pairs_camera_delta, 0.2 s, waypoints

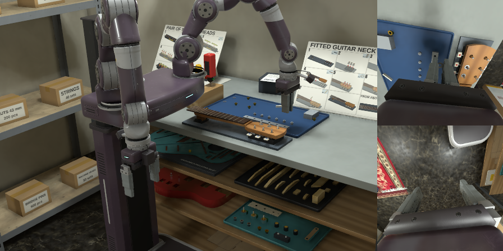R -134 170 1374, 5 92 39, 63 -33 70, 94. L 381 -65 1837, 6 92 39, -68 32 -65, 14. Base. Camera 767, -5 -92 -39

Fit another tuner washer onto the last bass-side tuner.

R: position x=+1 y=+0 z=+0 rotation rx=+0.1 ry=+0.0 rz=+0.0 | L: position x=-28 y=+16 z=-47 rotation rx=-0.2 ry=+1.2 rz=+1.1 grip=-5 | base forward=+0 left=+0 turn_left=+0.0
